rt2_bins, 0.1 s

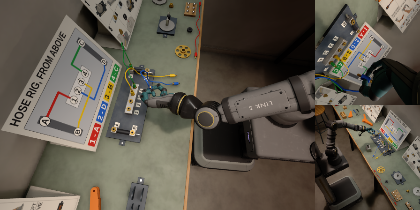R 582 17 1023, 42 -86 -30, 88 46 -8, 2, tips 15 27 90, 17 47 91, 6 38 53. Base. Camera 538 267 1476, 2 -38 -92, -100 -9 1

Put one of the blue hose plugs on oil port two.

0 141 127 114 134 128 131 255 128 128 128 128 128 128 128 128 128 128 128 128
